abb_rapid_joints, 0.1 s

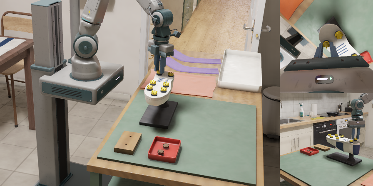R joints -24 13 -42 116 11 54 95, 457 -93 1067, 0 0 -100, 88 -47 0, 21. Torso joints 548. Base. Camera 940 -1707 1712, -30 86 -41, 94 35 4
MoveAbsJ [-24.2,12.8,-42.3,116.2,10.6,54.5,94.6], vmax, fine, tool0;
g_MoveTo 21.5;
Set_torso [547.7];
Set_base [0.0,0.0,0.0];

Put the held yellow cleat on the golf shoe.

MoveAbsJ [-28.7,13.7,-47.4,116.6,12.3,54.4,123.9], vmax, fine, tool0;
g_MoveTo 0.0;
